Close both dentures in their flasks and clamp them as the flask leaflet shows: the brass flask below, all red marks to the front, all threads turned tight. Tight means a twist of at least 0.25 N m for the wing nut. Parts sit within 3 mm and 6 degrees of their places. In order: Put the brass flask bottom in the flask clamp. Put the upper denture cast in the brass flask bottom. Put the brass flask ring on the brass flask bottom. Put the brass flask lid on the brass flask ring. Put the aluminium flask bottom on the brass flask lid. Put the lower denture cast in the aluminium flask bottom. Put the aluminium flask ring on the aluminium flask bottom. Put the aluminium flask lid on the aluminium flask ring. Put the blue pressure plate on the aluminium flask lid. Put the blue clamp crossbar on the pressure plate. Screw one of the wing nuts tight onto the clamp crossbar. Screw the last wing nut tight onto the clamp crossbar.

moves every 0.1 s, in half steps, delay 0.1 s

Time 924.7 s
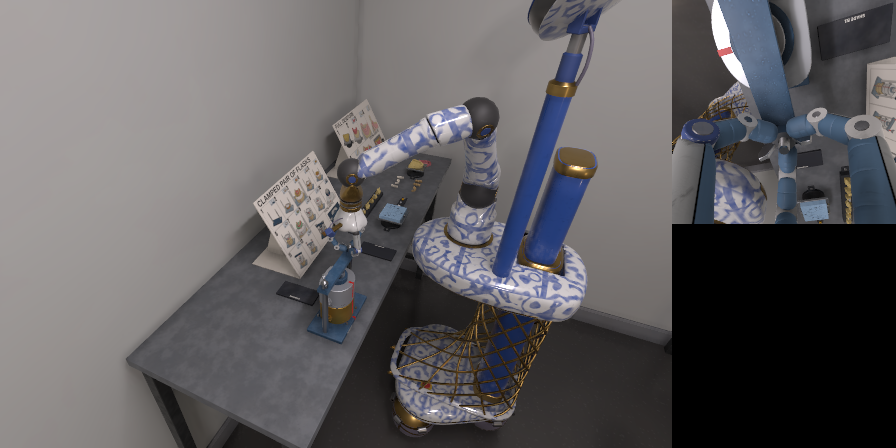C535 R511677470501600501464500593015t500485632i516502632m489511632e584580473

R502498501499536502500i473501482m516480482
R502498501498540499500
R502500501498532499500
R501500503500518500500i473502482m515479483
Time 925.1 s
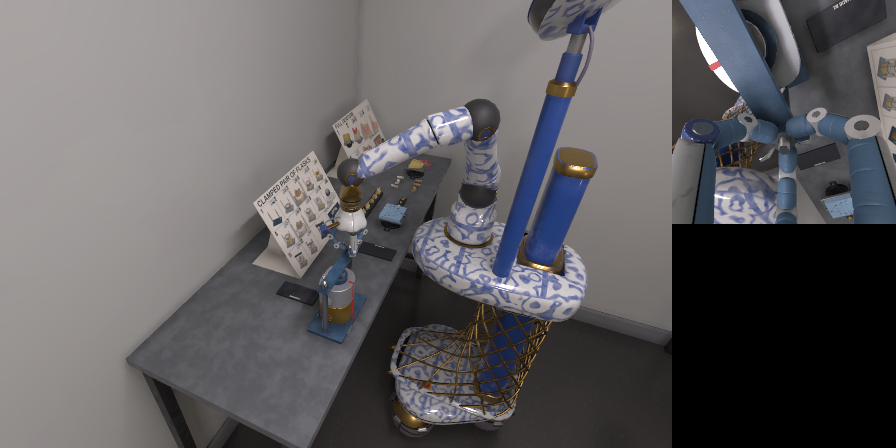C535 R511677470501600500485500599015t500485632i515502632m489511632e585581472

hold
Ri473504482m514478482
hold
R502500501499494502500t500506496i485499491m509488492
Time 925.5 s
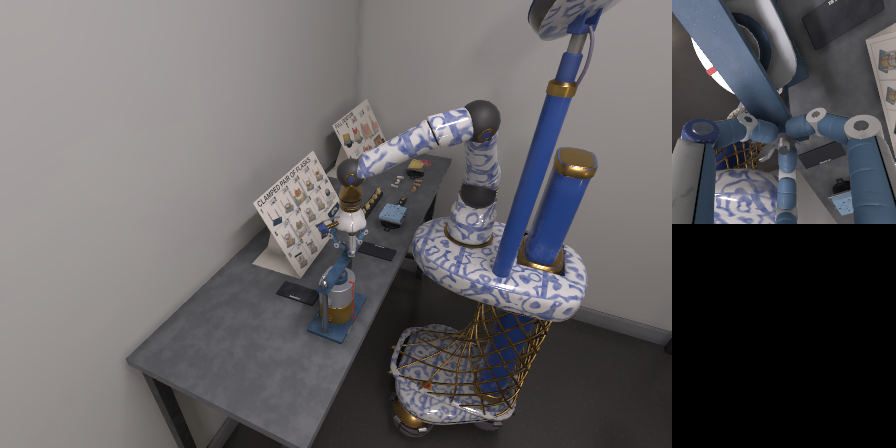C535 R511677470501600501489499599015t500485632i515502632m488511632e585581471

R500500500499478502500t500500501i500499500m501500500
R500500500497466501500t500499500i501500500m500501500
R500500500497464501500t500498500i502501500m499501500
R500500500500470500500t500498500i502502500m499501500
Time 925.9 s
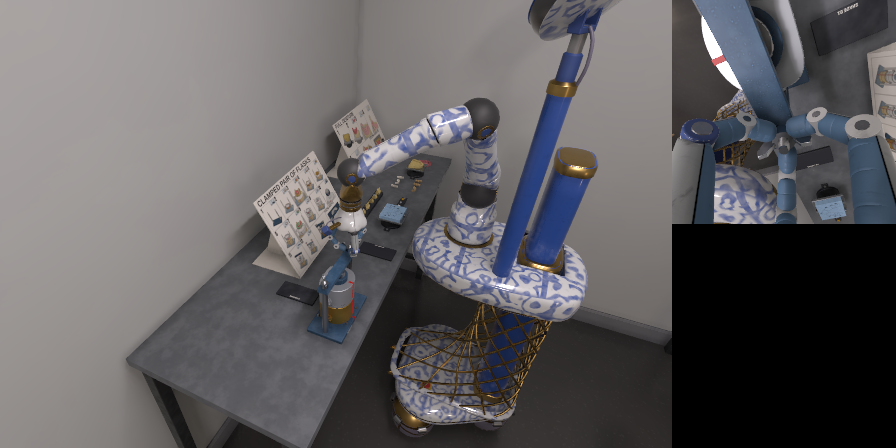C535 R511677470500600500472500596018t500483633i516502632m487512633e584581473

R500498500500480500500t500497500i502502500m498501500
R500490500500488500500t500492500i505506500m493503499
R499476502t500494500i504507500m492502499
R501454498500496500500t500497500i502506500m495500499e515492506
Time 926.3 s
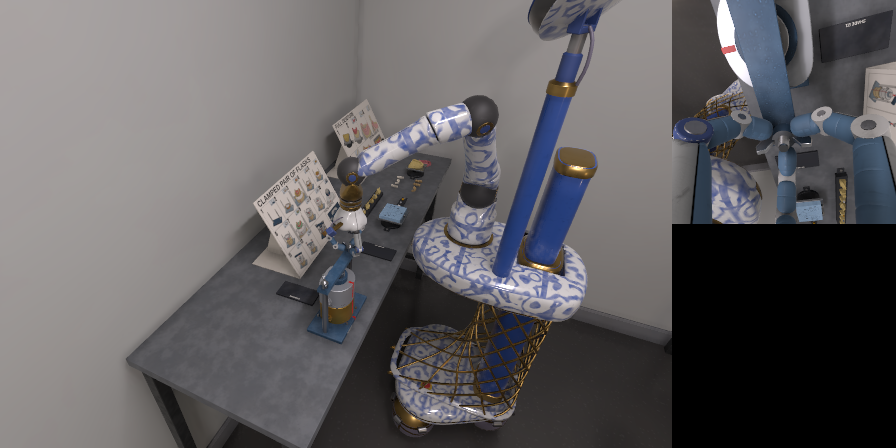C535 R511676470500600500459500591027t500478632i520506632m483513633e584580475

R501426496500492500500t500495500i505506500m493501500
R504414488500478500500t500490502i509507503m491504503
R505420479500458500500t500488507i513509510m487507510
R508434467500442500500t500485514i515510514m485508514
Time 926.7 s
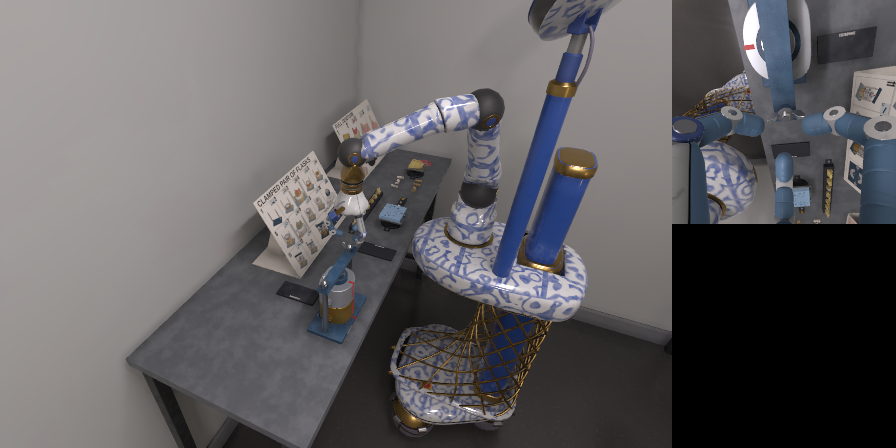C535 R511661468500600500449500586044t500469634i526514634m474516634e588577478

R509440462500434500500t500486511i513508510m487507510
R508448464500434500500i508505505m492504505
R507454469500440500500t500494502
R507464473500452500500t500498500
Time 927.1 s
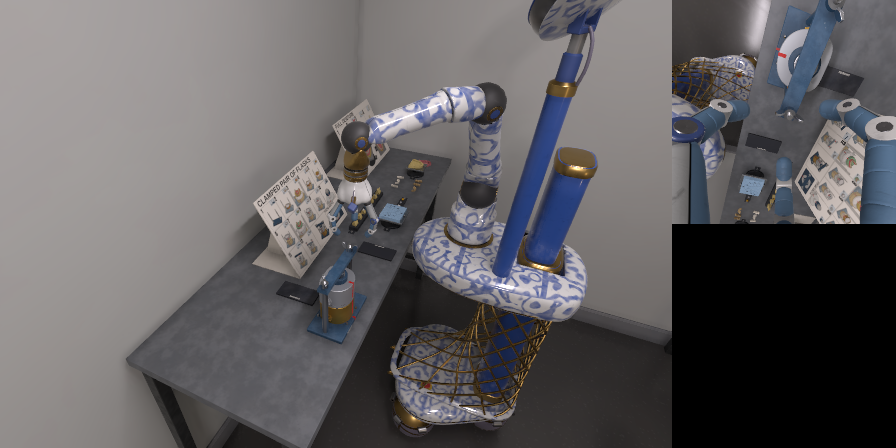C535 R513649461500600500416500554077t500454647i541523646m460524646e590574482

R505476482500468500500t500498499
R502486490500482500500t500499500
hold
hold
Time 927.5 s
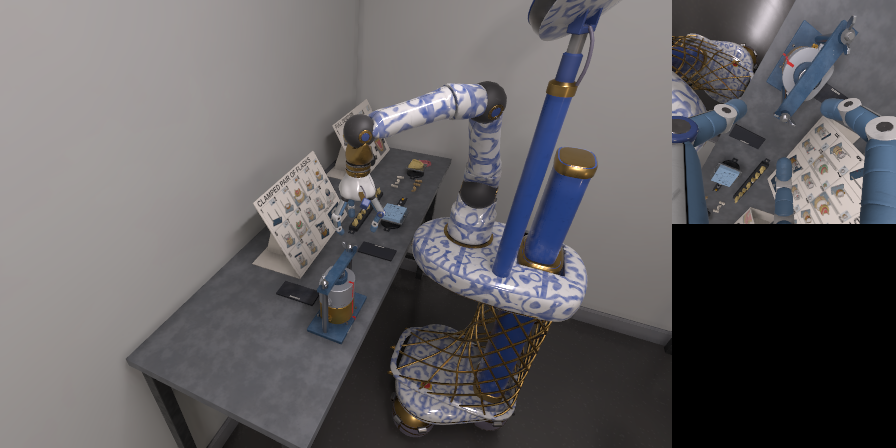C535 R513645457500600500407500536079t500452646i541524646m459524646e590574483

hold
hold
hold
hold
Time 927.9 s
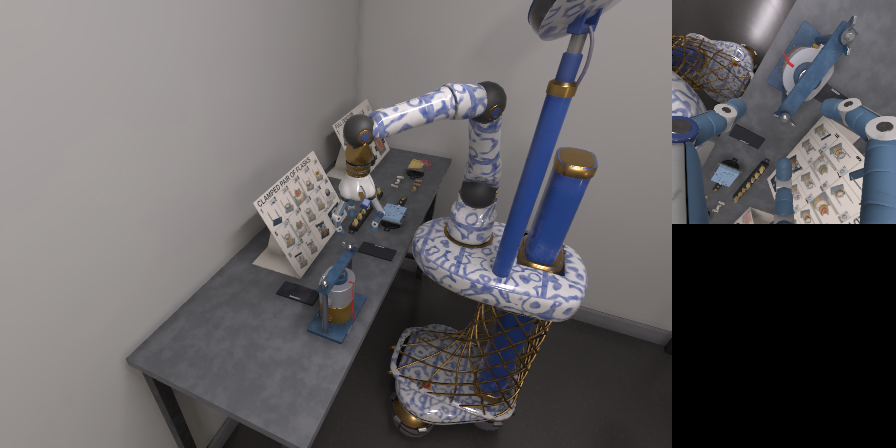C535 R513645457500600500407500536080t500452647i541524646m459524646e590574483

hold
R500498500
hold
hold
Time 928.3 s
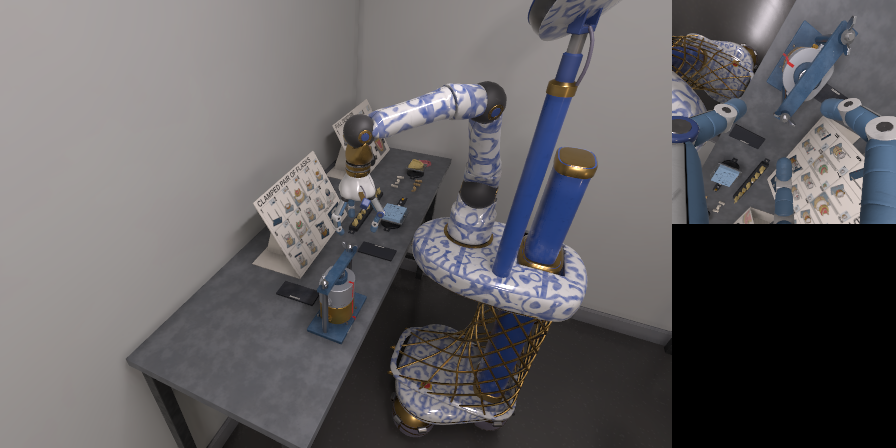C535 R513645457500600500407500536080t500452647i541524646m459524646e590574483

done
